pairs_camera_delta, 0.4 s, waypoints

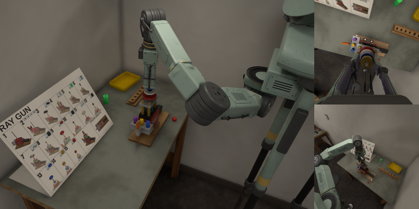R -27 -93 993, -6 80 60, 12 -60 80, 36. Base. Camera 1571, 6 -79 -61

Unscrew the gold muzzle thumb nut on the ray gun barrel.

position x=+0 y=+0 z=+0 rotation rx=-2.6 ry=+36.0 rz=+27.1 grip=-10 | base forward=+0 left=+0 turn_left=+0.0
